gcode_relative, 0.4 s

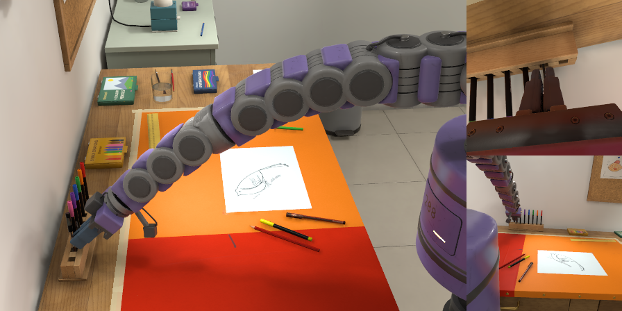R 869 -168 823, 70 -11 -71, 16 99 0, 7. Base. Camera 718 873 1651, -14 -84 -53, -99 17 0

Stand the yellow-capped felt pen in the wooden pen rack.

G91 G1 X-4.4 Y0.7 Z2.9 A0.0 B0.7 C0.0 S19.9
